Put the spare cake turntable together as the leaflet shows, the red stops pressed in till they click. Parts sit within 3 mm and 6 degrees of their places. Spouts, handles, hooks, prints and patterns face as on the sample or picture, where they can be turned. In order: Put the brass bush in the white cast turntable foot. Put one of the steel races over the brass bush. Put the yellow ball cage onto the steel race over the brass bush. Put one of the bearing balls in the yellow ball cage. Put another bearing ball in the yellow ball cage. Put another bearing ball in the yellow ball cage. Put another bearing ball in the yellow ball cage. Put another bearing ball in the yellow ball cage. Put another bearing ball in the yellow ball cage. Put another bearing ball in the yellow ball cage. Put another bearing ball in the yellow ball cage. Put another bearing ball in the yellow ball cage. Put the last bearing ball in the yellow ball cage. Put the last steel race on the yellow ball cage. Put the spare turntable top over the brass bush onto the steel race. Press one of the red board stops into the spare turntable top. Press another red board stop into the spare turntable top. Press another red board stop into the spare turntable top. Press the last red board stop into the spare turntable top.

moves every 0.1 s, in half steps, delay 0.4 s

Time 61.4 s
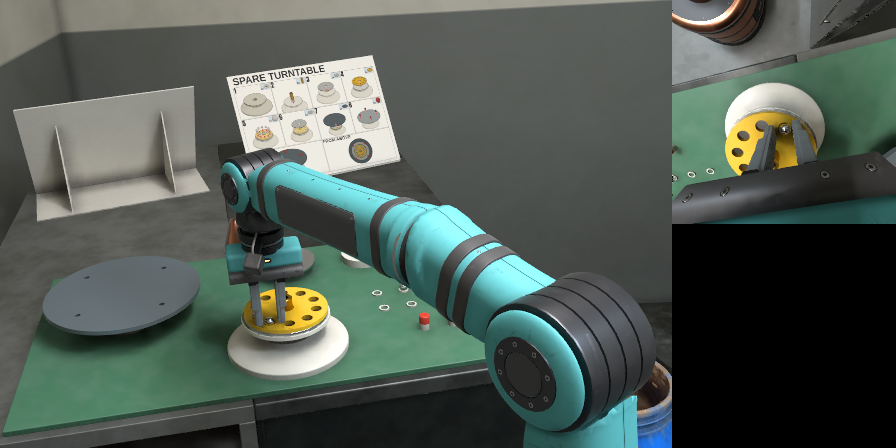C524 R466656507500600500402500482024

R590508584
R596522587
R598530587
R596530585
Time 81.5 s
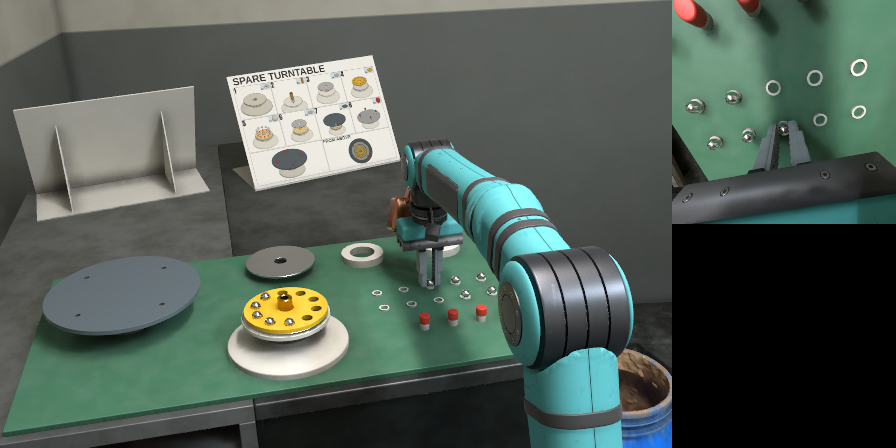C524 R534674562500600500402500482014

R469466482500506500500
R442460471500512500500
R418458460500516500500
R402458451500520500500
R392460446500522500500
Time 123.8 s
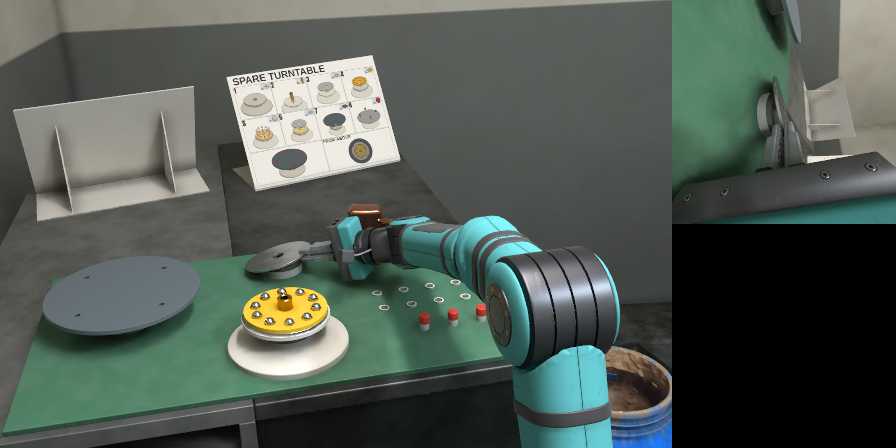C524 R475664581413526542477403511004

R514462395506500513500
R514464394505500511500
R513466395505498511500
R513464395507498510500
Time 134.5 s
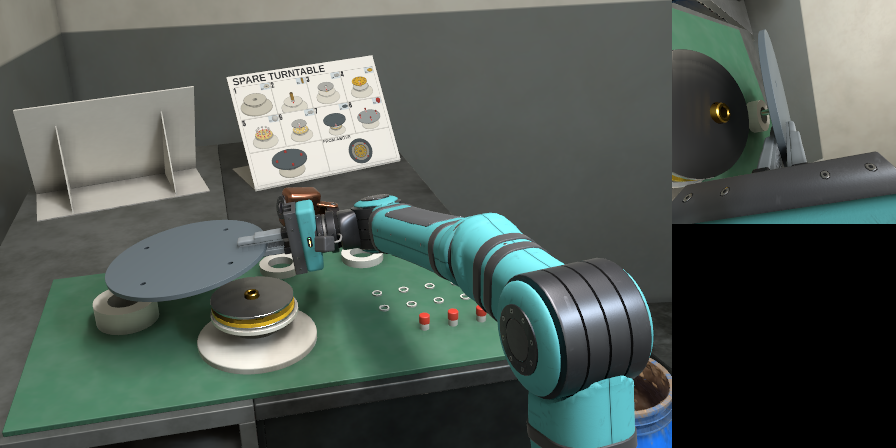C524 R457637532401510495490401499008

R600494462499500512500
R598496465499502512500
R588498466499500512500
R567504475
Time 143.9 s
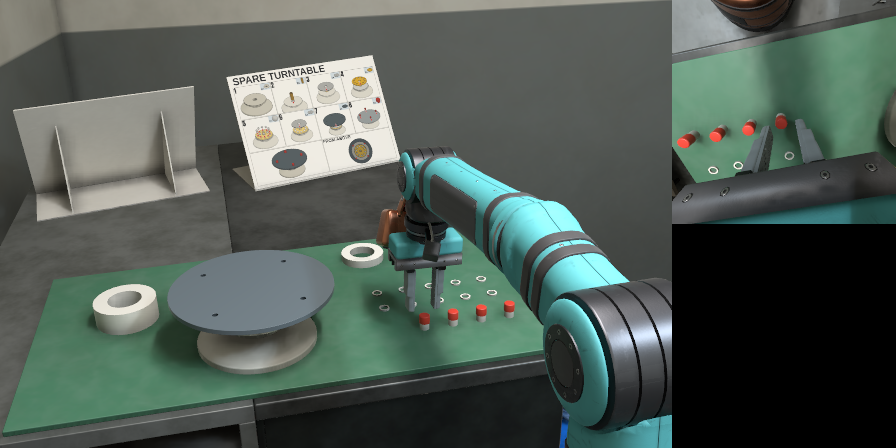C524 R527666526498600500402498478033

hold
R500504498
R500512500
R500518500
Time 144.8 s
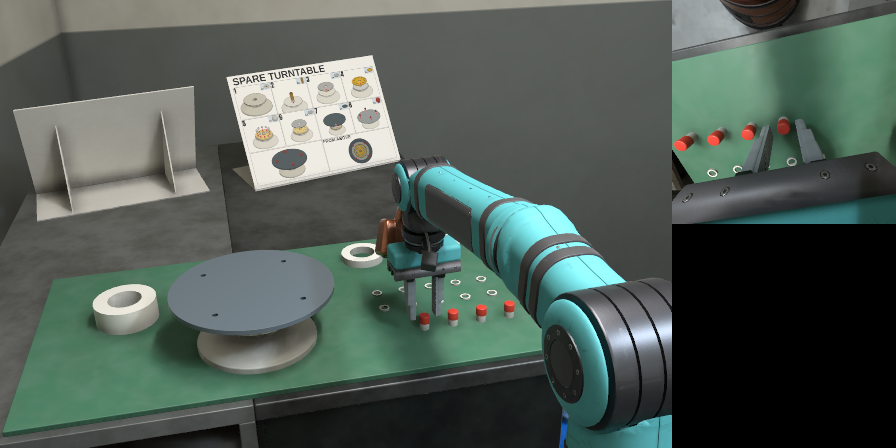C524 R527670526500600500403500478033

hold
hold
hold
R500496498
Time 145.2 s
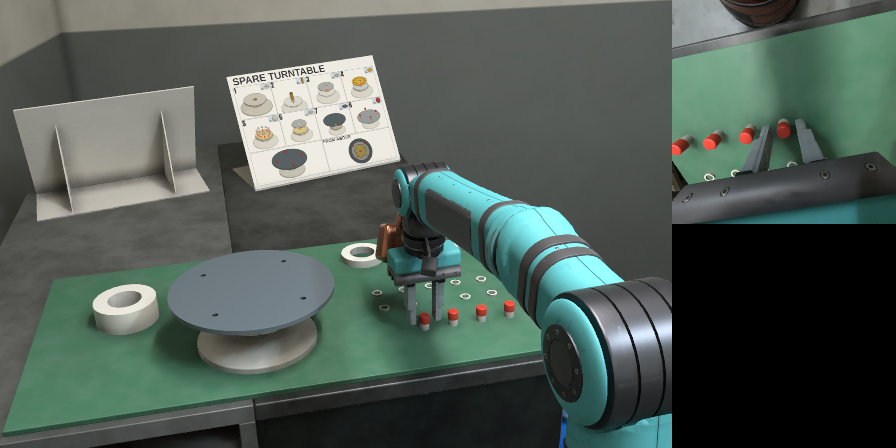C524 R528671526500600500403500478020

R500486498
R500472498
R500446498
R499422498
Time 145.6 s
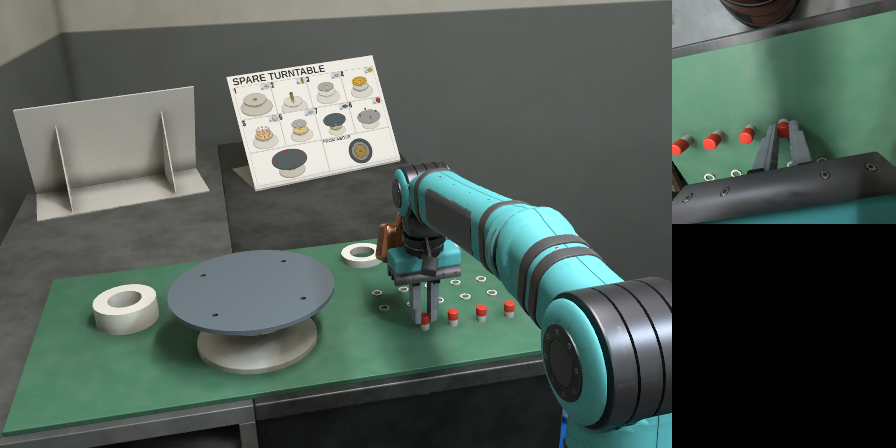C524 R528671526500600500403500478015

R492396498
R480384499
R448392502
R419414506
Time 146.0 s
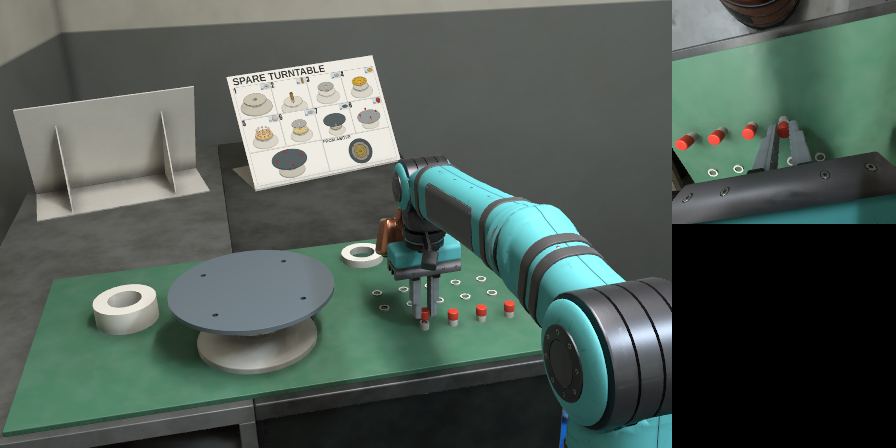C524 R528664526500600500403500478015

R389448509
R375474510
R366490510
R366496510
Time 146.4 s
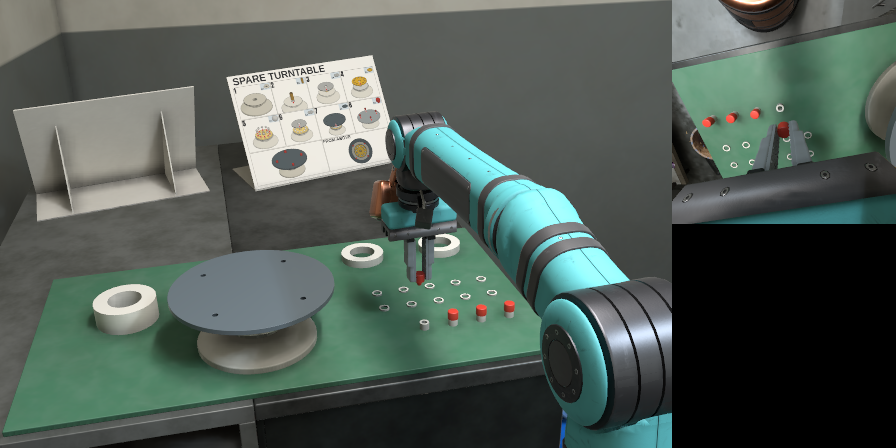C524 R523647527500600500403500478015

R366496510
R368498511
R368496511
R368496511
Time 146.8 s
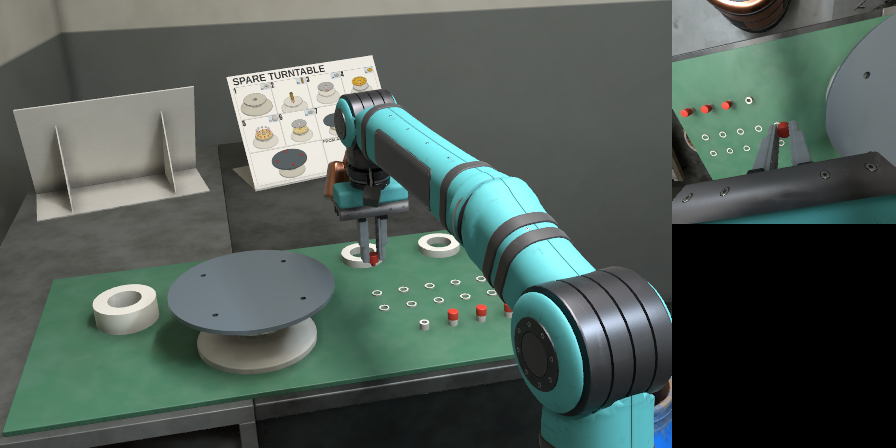C524 R501643529501600500403501478015

R368496511
R368496511
R371496509
R373496510
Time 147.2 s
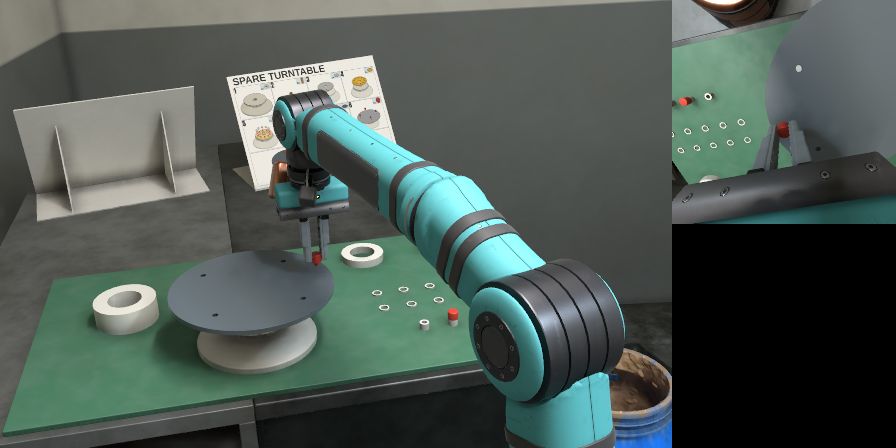C524 R475642531501600500403501478015

R381498510
R393500508
R423504505
R452506503
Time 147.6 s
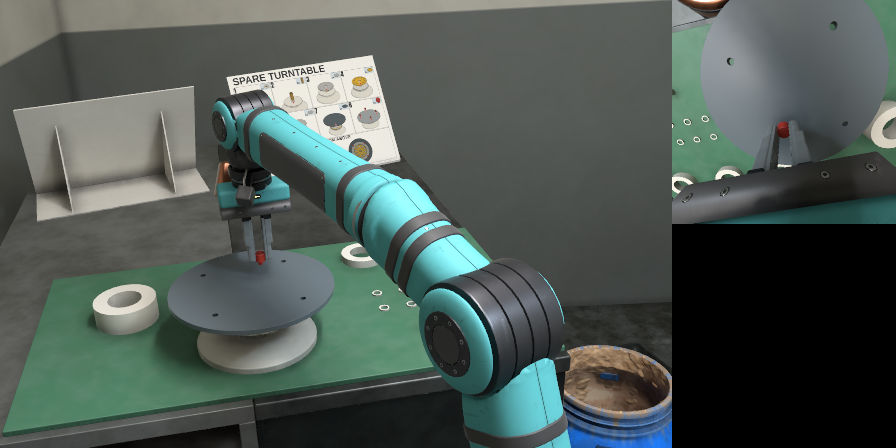C524 R455642533500600500403500477015

R480504499
hold
hold
hold
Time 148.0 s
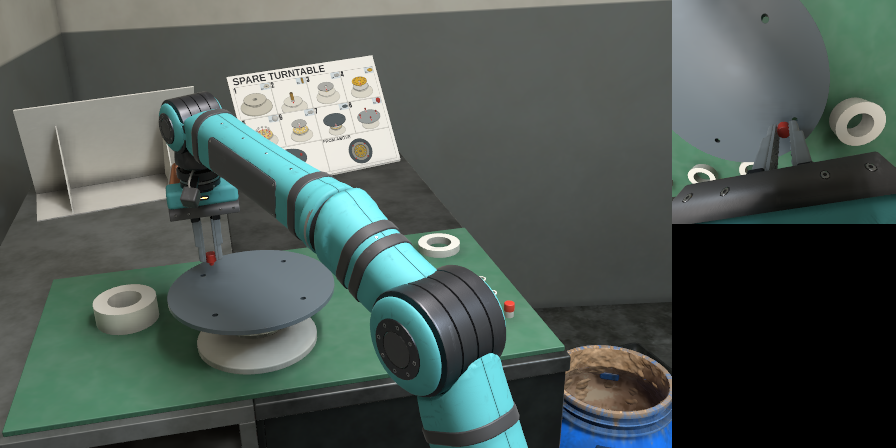C524 R437643535500600500403500477015

hold
hold
R504498501
R506498501
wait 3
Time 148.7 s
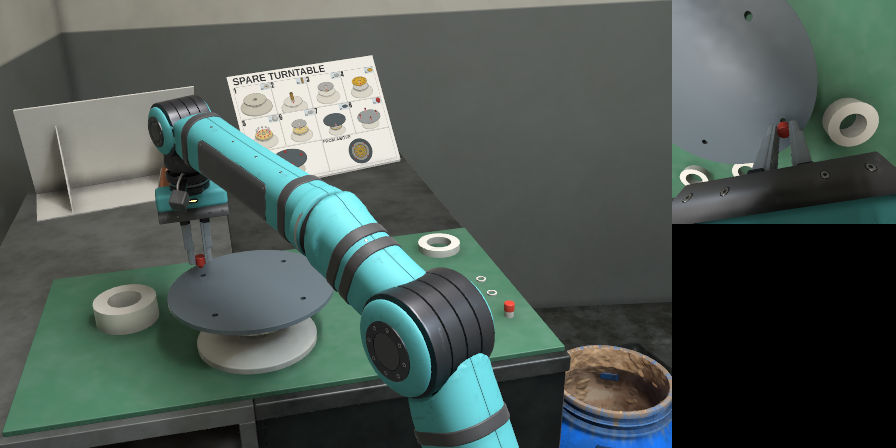C524 R435643535500600500403500478015

R504506499
R504516499
R504520499
R502518499
R502516499
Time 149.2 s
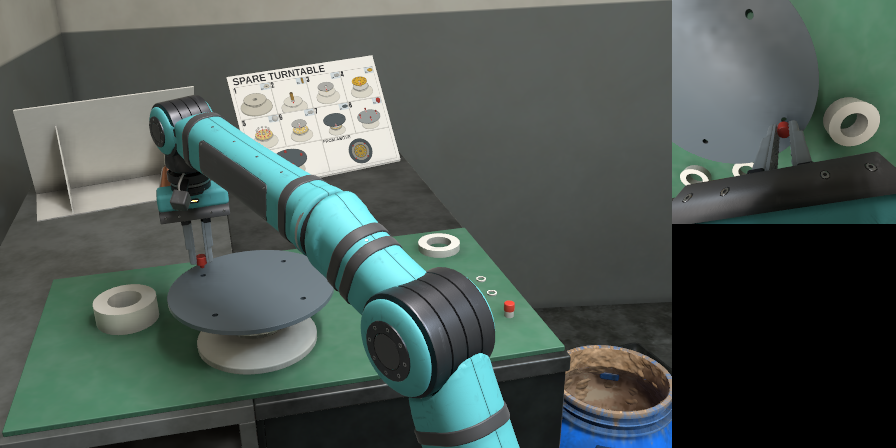C524 R436643535500600500403500478015

R502514499
R502516499
R502516499
R502518499
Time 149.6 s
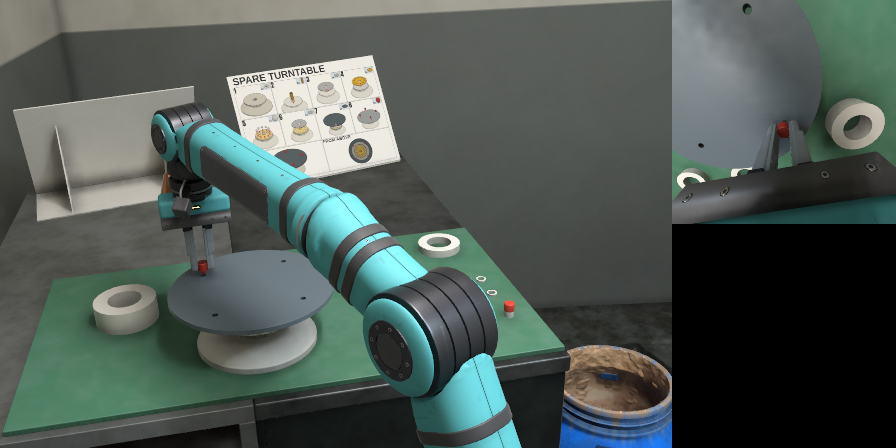C524 R436647535500600500403500478015

R504524499
hold
hold
R508512502
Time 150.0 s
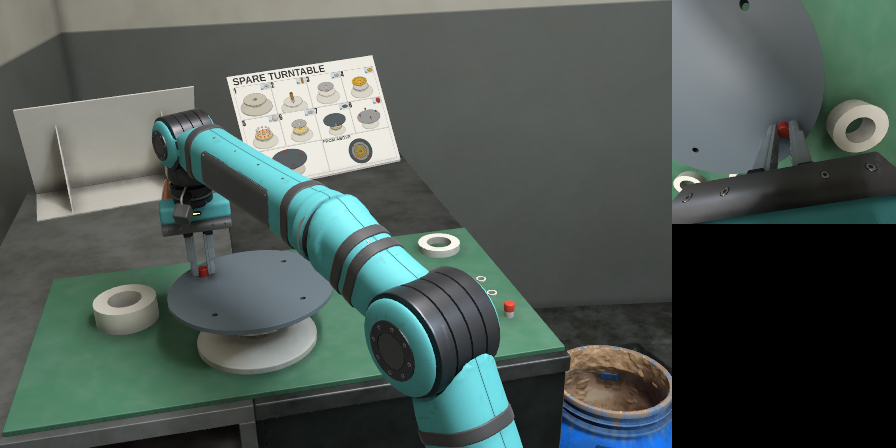C524 R436649535500600500403500477015

R509504504
R509498506
R509492506
R505492503
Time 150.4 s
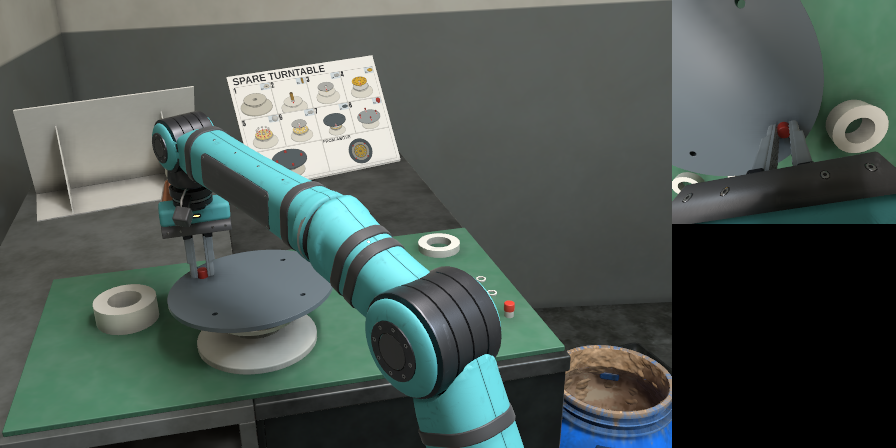C524 R435650535499600501403500477016

hold
hold
hold
R504494499500500500518
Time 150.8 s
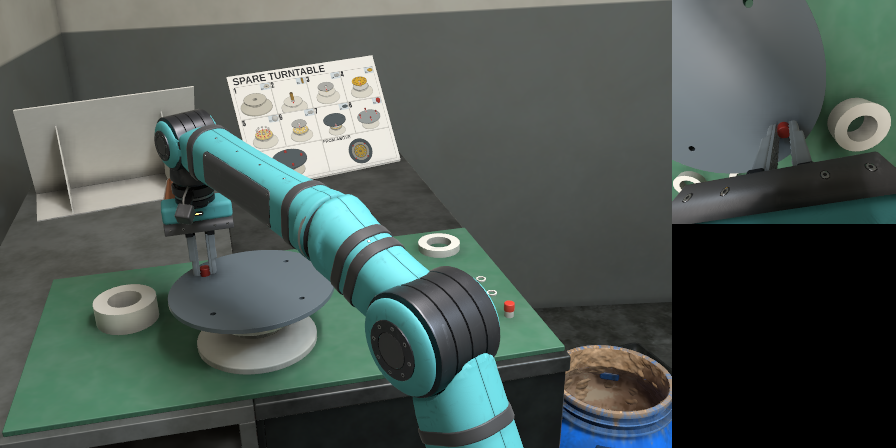C524 R437649536500600500403499478015

hold
hold
R502498498
hold
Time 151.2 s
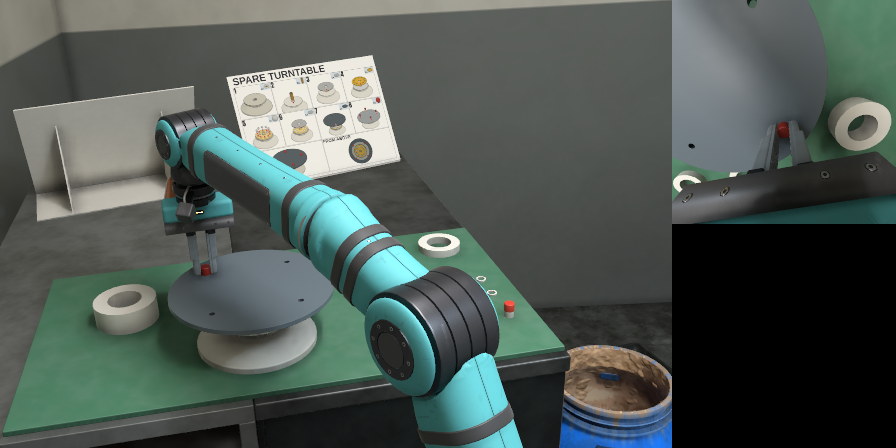C524 R437649536500600500403500478021

R502490498
R502478498
R515464497
R536454496
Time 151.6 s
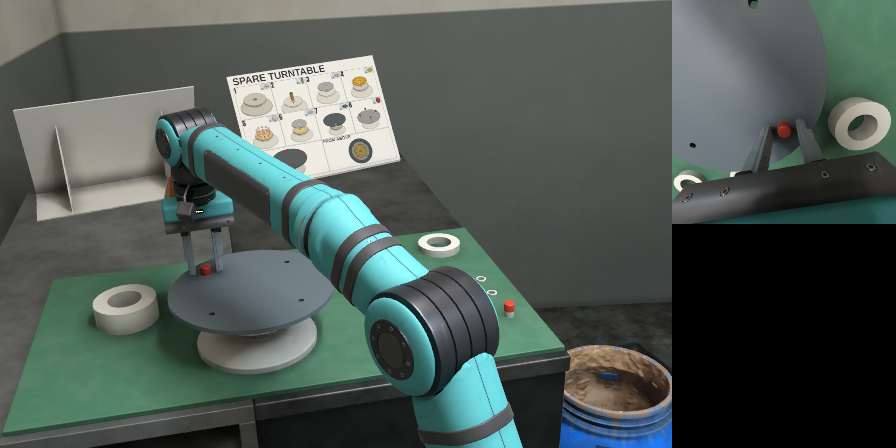C524 R437649536500600500403500478033

R571460494
R603478491
R626494488
R636504488
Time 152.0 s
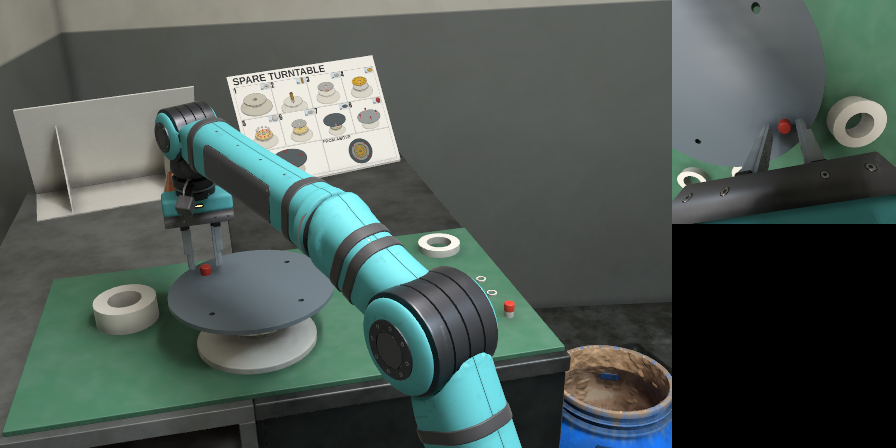C524 R440643536500600500403500478033

R638506489
R636508490
R636506488
R634506488
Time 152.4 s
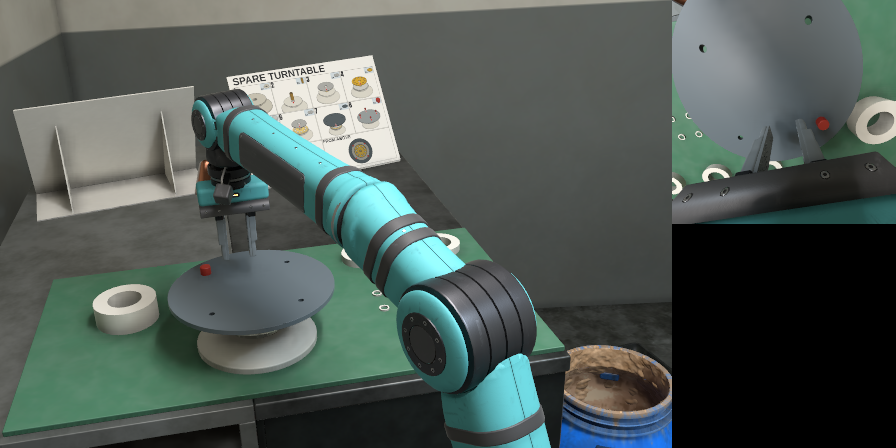C524 R461642534499600500403499478033

R634506488
R634508488
R636508488
R636508488
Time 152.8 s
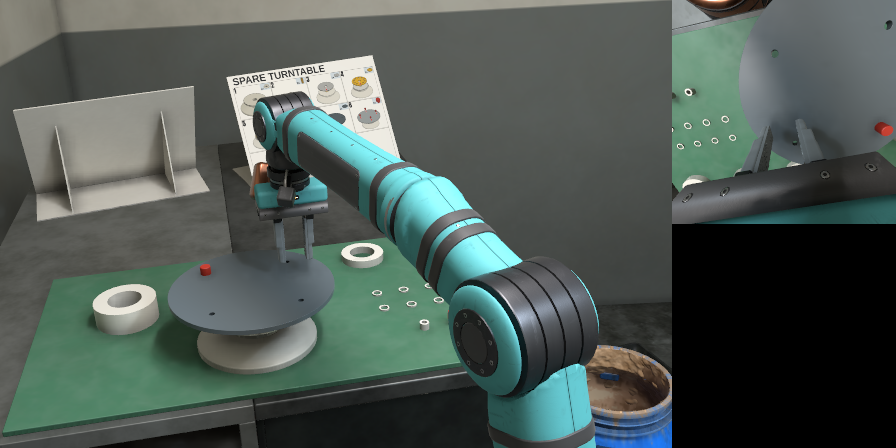C524 R481644533499600500403499478033

R634506488
R634506488
R630510489
R627518490
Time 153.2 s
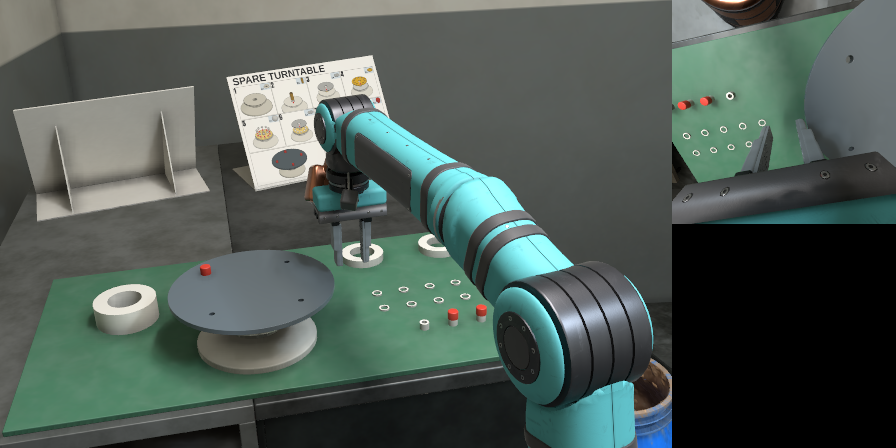C524 R504646531499600500403499478033

R611536491
R590556492
R559574493
R534582495
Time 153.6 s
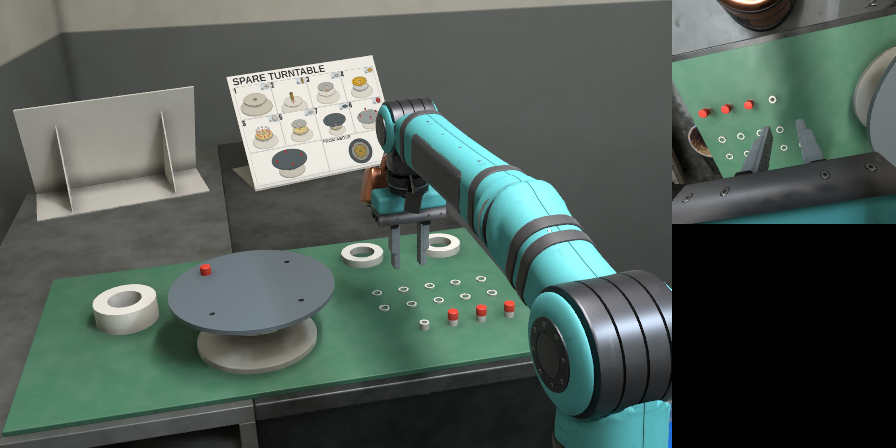C524 R527648530499600500403499478033

R515574497
R505556497
R501534496
hold
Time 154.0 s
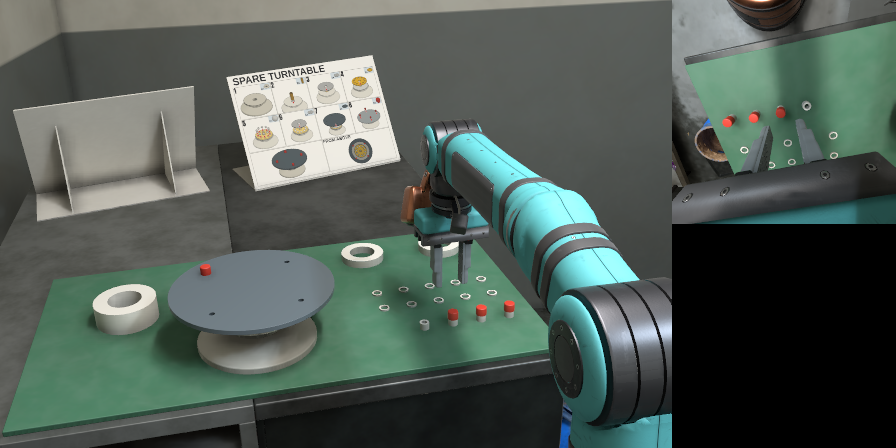C524 R540661529499600500403499478033

hold
hold
hold
hold
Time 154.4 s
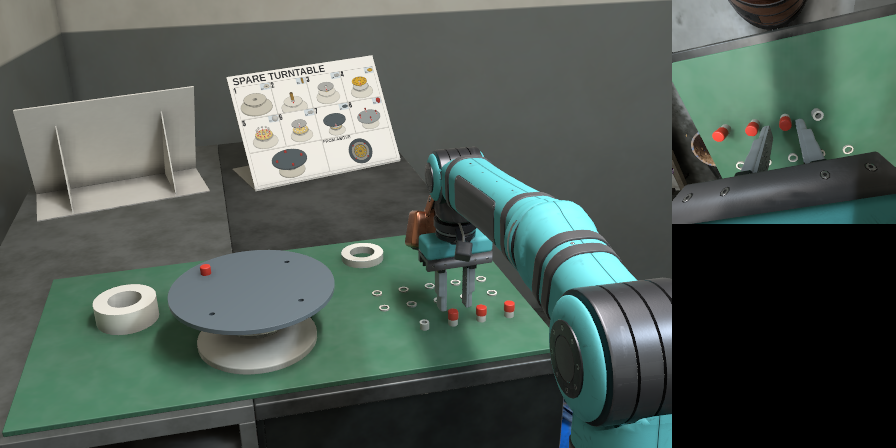C524 R540668529500600500403500478033

hold
R497498497
hold
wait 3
R498504498
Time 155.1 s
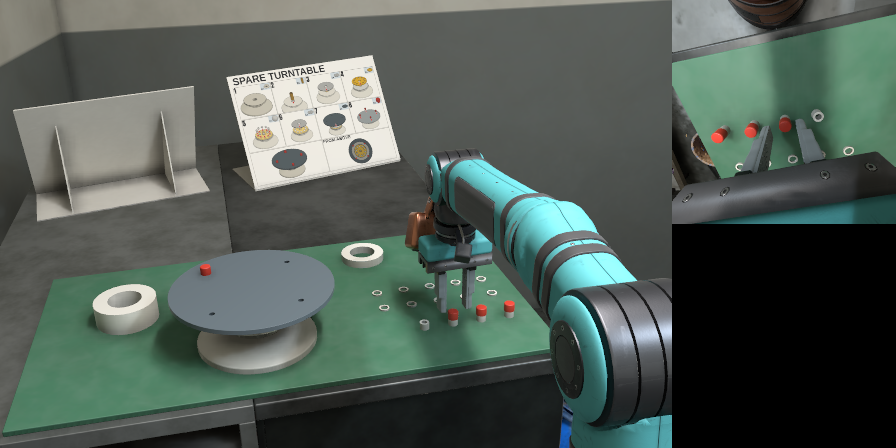C524 R540668529500600500403500478033

R498512498
R498518500
R500518500
R500512498
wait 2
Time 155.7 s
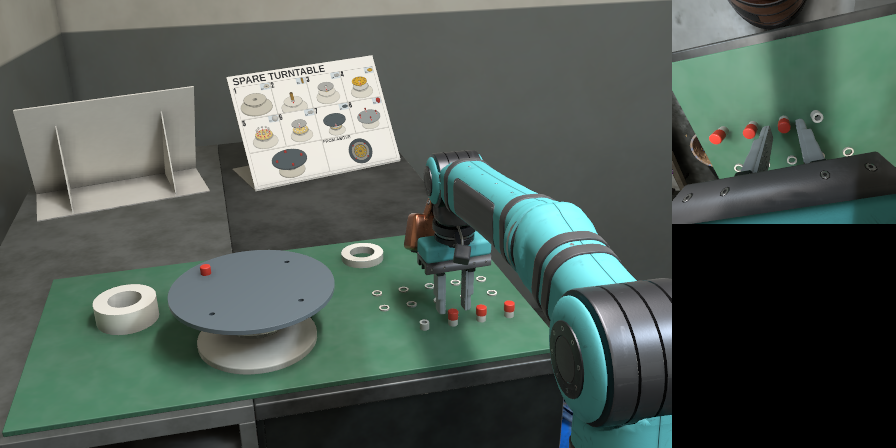C524 R540670529500600500403500478033

R500498498500500500467
hold
hold
hold
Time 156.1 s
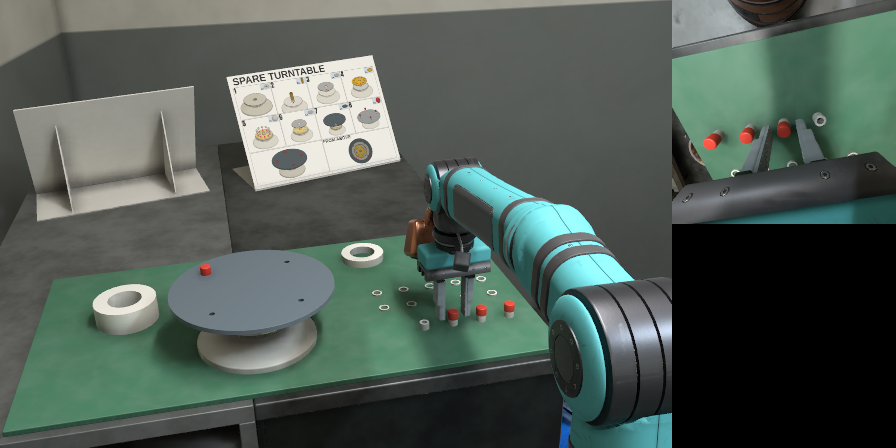C524 R540671529500600500403500478033

R498496498
R498486498
R498470498
R498442498
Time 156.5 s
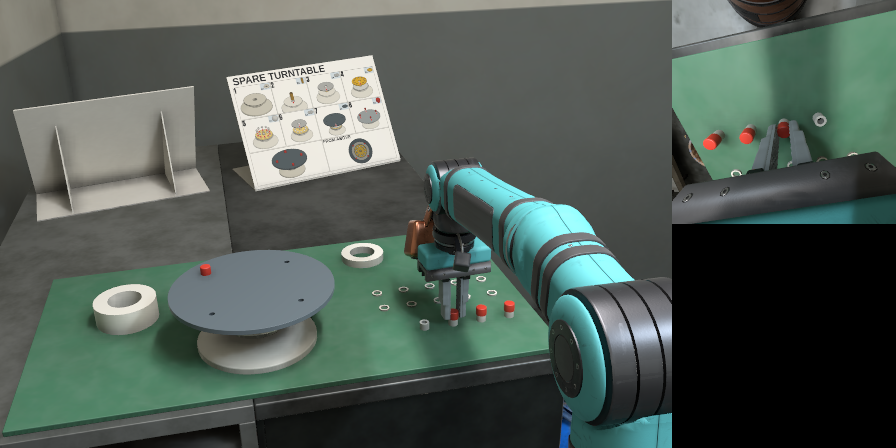C524 R540671529500600500403499478015

R495418497
R474400490
R448396484
R414416474
R390442469
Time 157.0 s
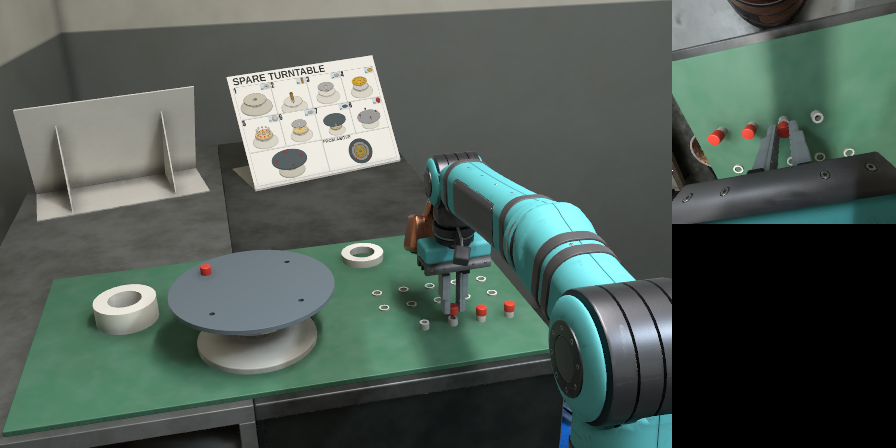C524 R540666529500600500403500478015

R375466463500500500500
R369476462
R369482462
R369484462
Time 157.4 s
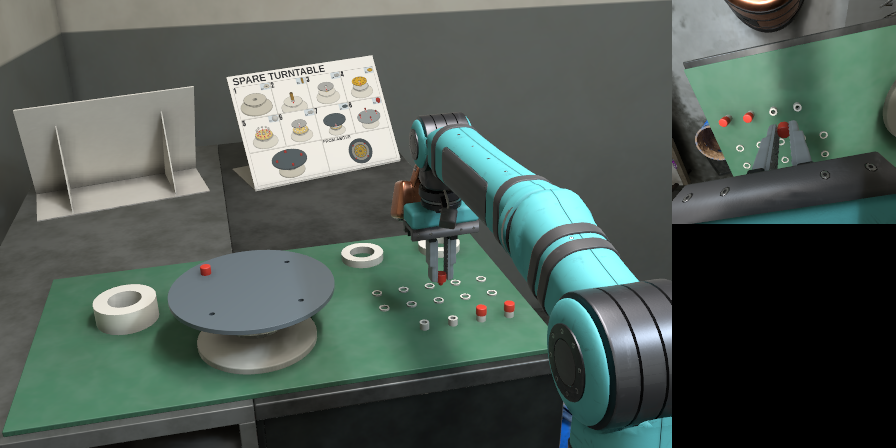C524 R530650526500600500403500478015

R369484464
R369484462
R369484464
R369484462
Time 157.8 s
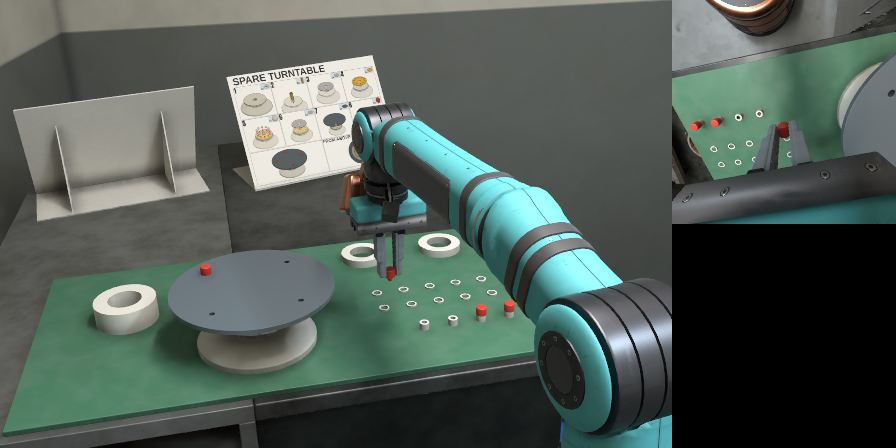C524 R508646520501600500403501478015

R369486464
R369484462
R371486464
R373486463
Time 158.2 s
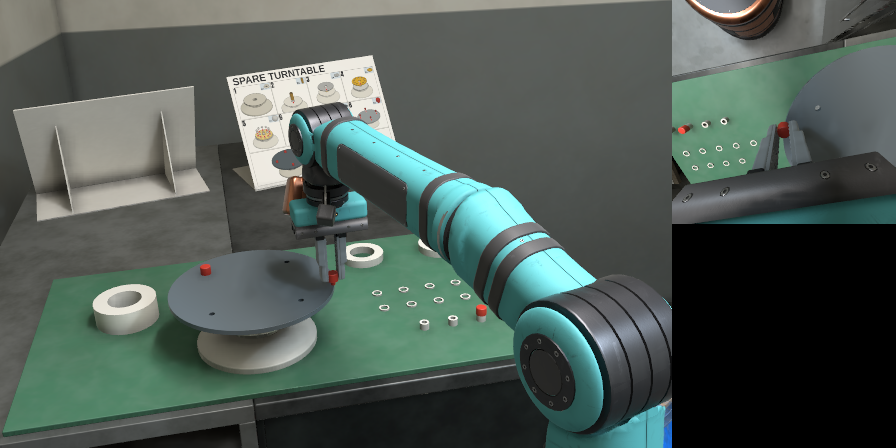C524 R485643514501600500403501478015

R381492466
R396500470
R429512479
R462518487
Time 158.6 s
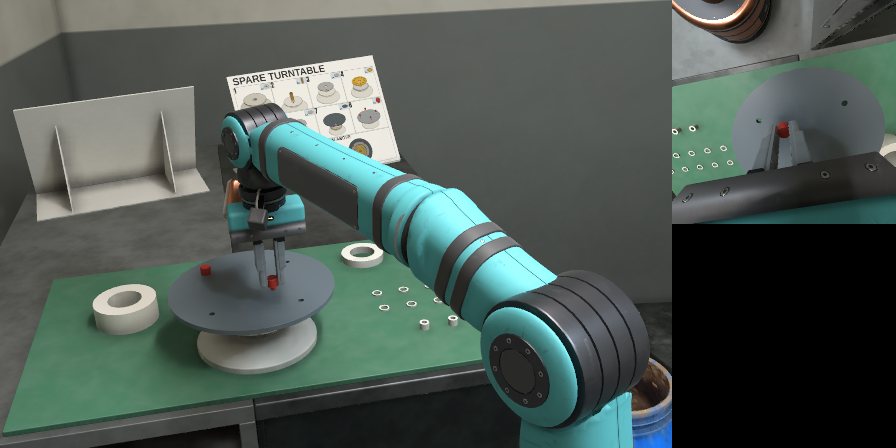C524 R462641507500600500403500478015

R487516495
hold
hold
hold
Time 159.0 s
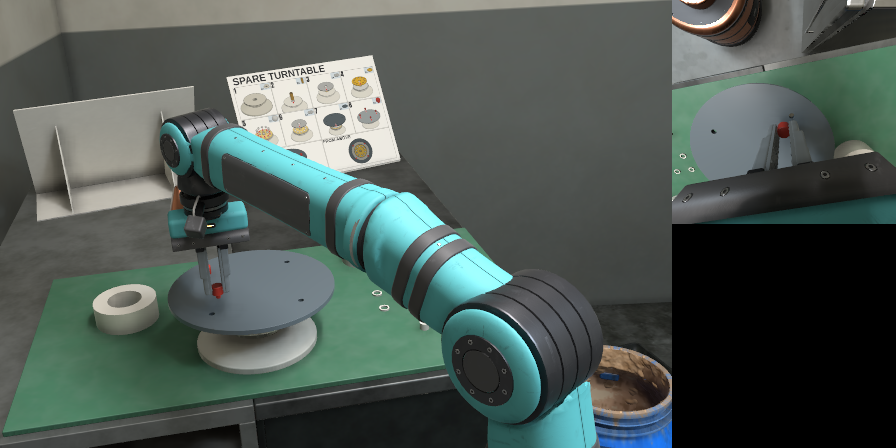C524 R445641503501600500403500478015

hold
hold
hold
R506496499
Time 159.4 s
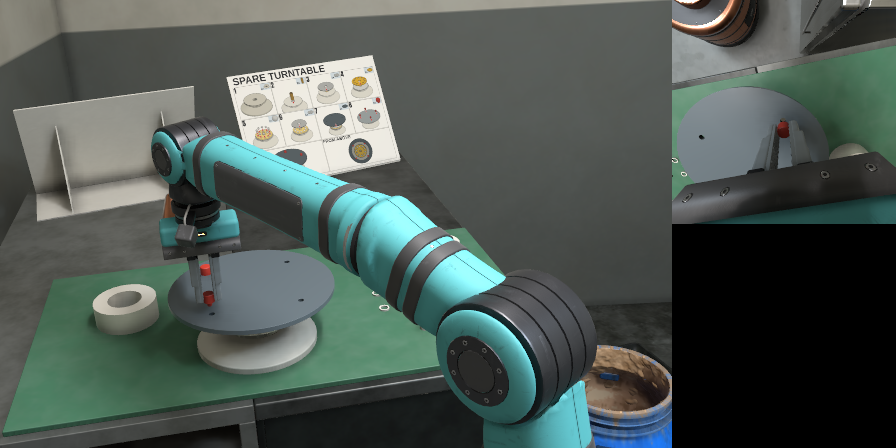C524 R444643503500600500403500478015

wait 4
R502508498
R502518500
R502522500
R502520500
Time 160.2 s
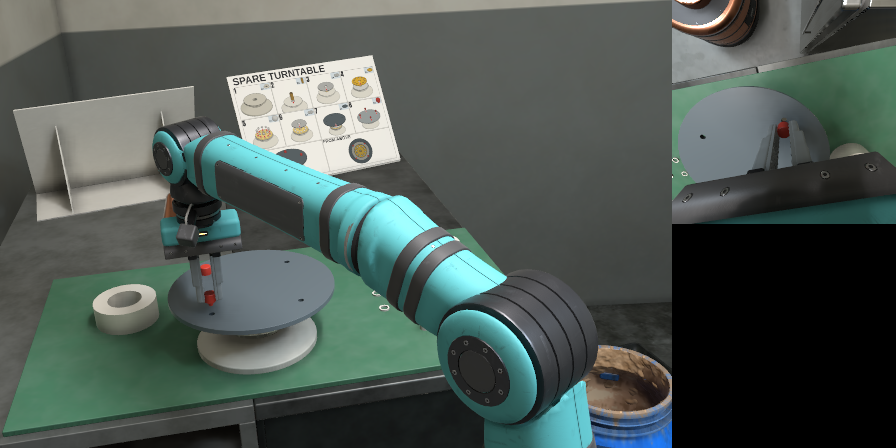C524 R444643503500600500403500478015

R504516499
R504514499
R504514499
R502516498
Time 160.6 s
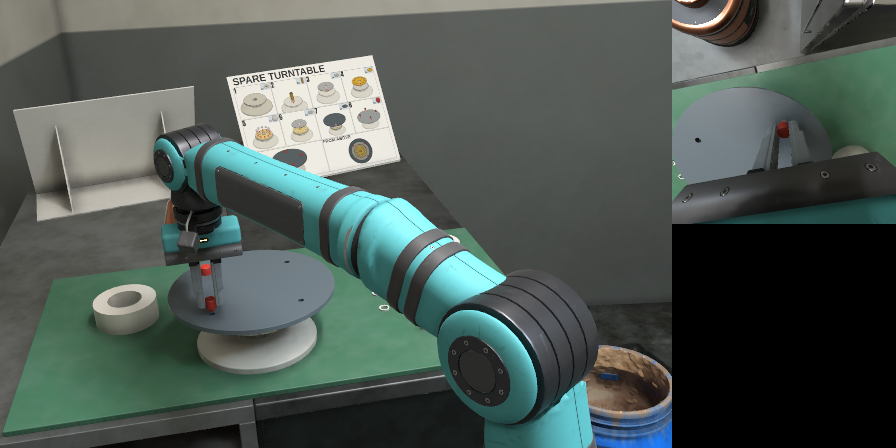C524 R444647503500600500403500478015

R502520500
R502524500
hold
hold
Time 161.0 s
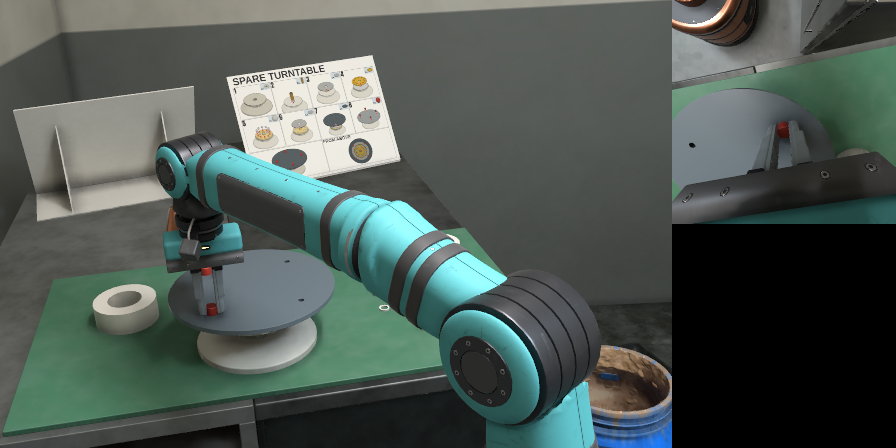C524 R444649503500600500403500478015

R503512503
R503504503
R503498503
R505492503
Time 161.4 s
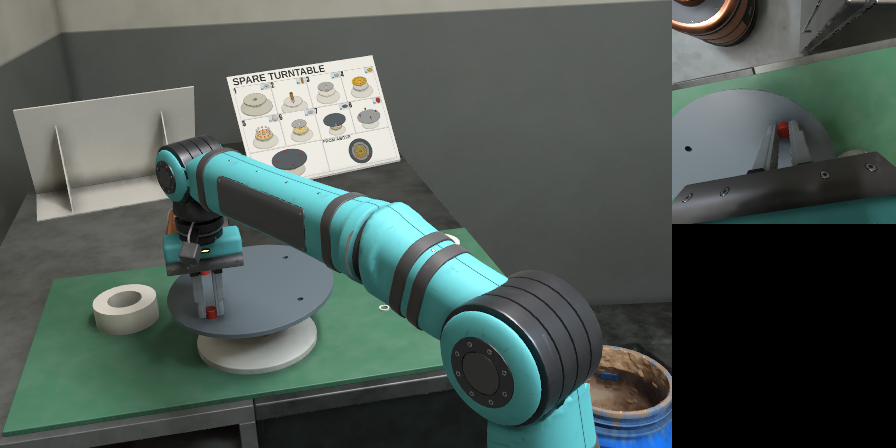C524 R444650502499600500403499477015

R504494501
hold
hold
R504504499
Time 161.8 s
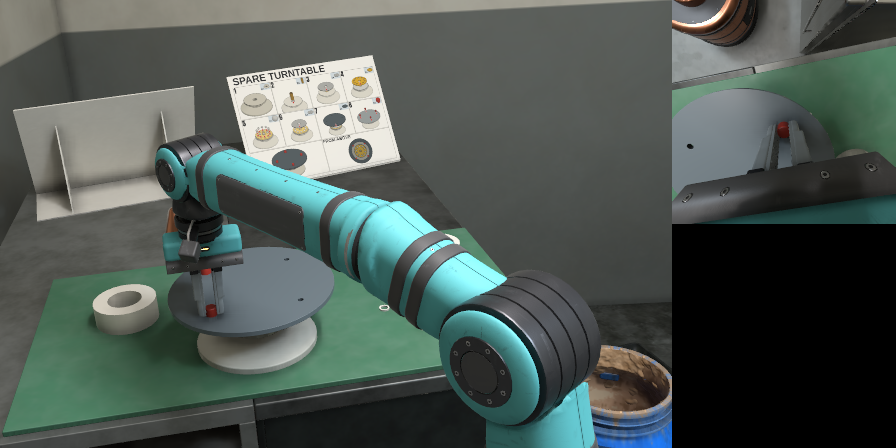C524 R444649503500600500403500478015

R504510499
R504516499
R502522498
R502526500
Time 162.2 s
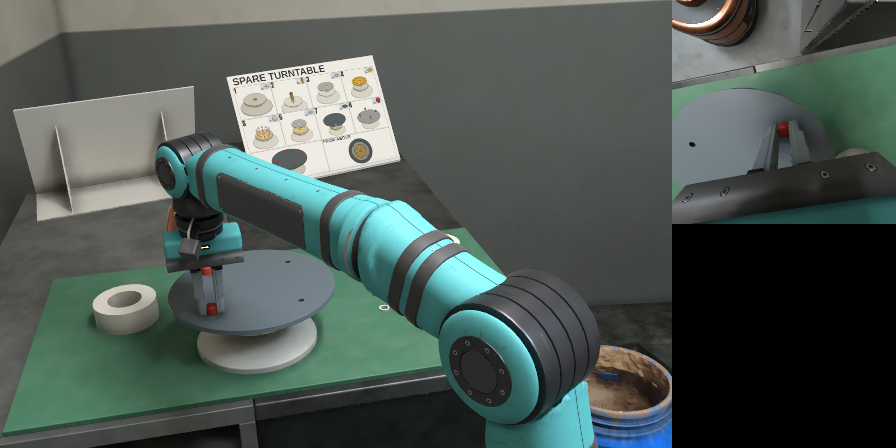C524 R444649503500600500403500478015

R501528502
R503526505
hold
hold
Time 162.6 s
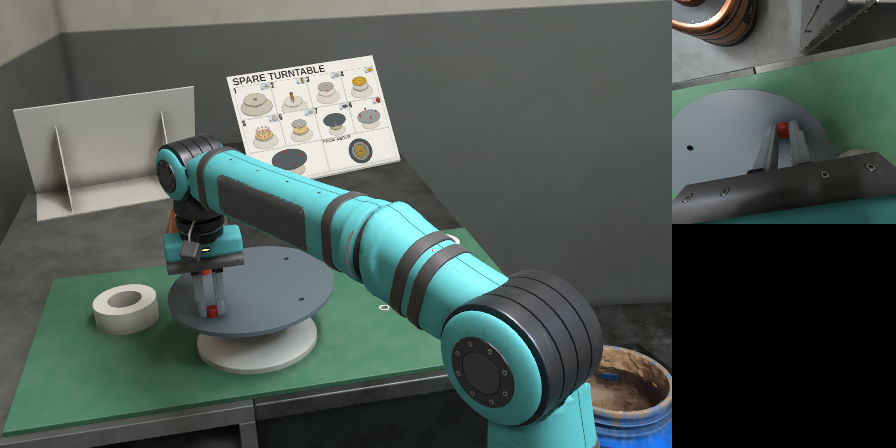C524 R444650502499600500403499477015

R505522505
R505514505
R505504505
R505496505
R505488503
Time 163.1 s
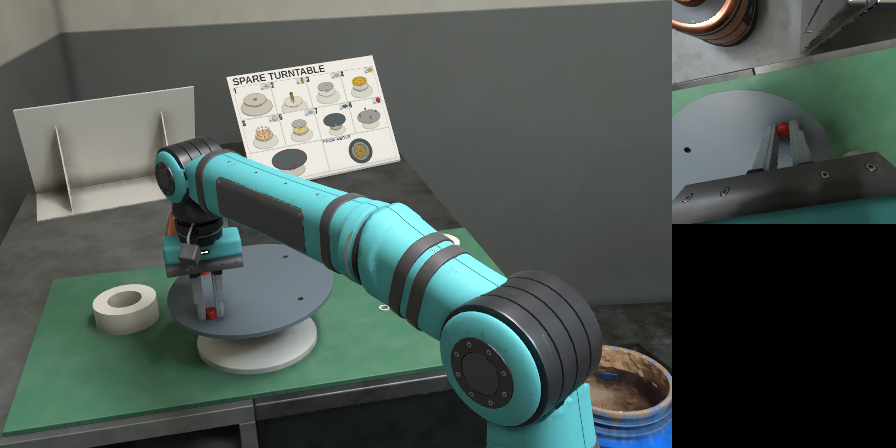C524 R444650502500600500403500477016

hold
R504494499
hold
hold
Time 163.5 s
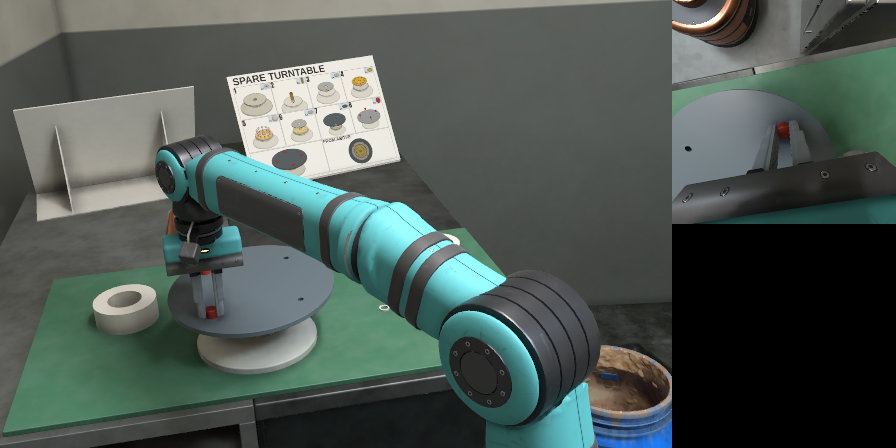C524 R444649503500600499403500478016

R502494498502500498518
hold
R502496498
R502498499500500500500
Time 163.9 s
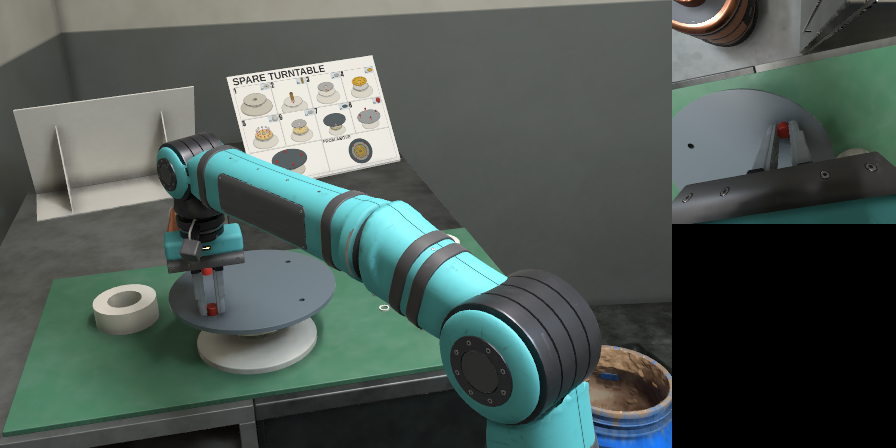C524 R444649503499600500403499478015

R502492499
R502478499
R516464502
R539456509
